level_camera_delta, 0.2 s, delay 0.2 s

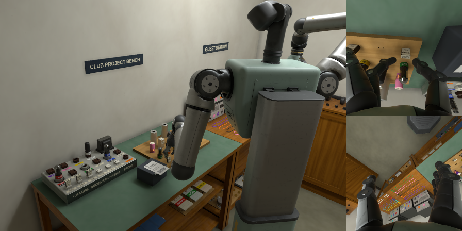R 654 344 1365, 0 100 0, -99 0 -14, 126, tips 0 -75 145, 23 74 147, 0 74 147, -23 74 147. L 9 773 1276, -21 96 18, -66 0 -75, 36, tips 0 27 145, 23 -103 129, 0 -26 147, -23 -102 129. Base. Camera 845, 1 38 92, 100 -4 0

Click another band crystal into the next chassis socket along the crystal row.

R500500500500500500500 L496522500500500500477t500493498i500501501m500511497r500502501 B500500500
